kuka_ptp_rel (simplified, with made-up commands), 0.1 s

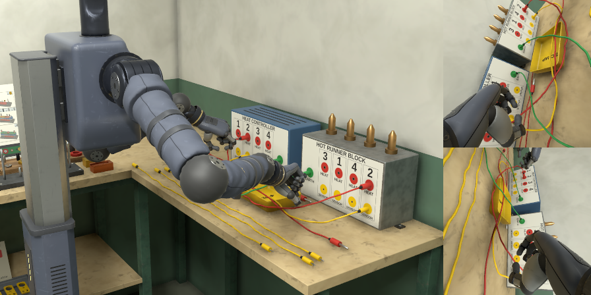R joints -1 67 -28 120 15 -23 -2, 496 -290 947, 64 -21 -74, 49 85 19, 6, tips 17 31 107, 18 62 108, 6 43 74, -10 40 66, -21 39 60. L joints 7 19 -19 123 12 -73 -17, 509 163 960, 35 23 -91, -76 64 -13, 6, tips 17 -32 106, 18 -63 108, 6 -43 74, -10 -40 66, -22 -39 59. Torso joints 791. Base. Camera -403 -1475 1542, 46 84 -29, 87 -49 0

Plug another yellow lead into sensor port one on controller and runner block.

R: PTP_REL {A1 -6.91, A2 -2.21, A3 5.97, A4 0.82, A5 -5.14, A6 -1.59, A7 3.29}
L: PTP_REL {A1 -2.35, A2 -0.44, A3 0.59, A4 1.38, A5 -3.91, A6 -1.20, A7 2.39}
L: GRIP(6.1)
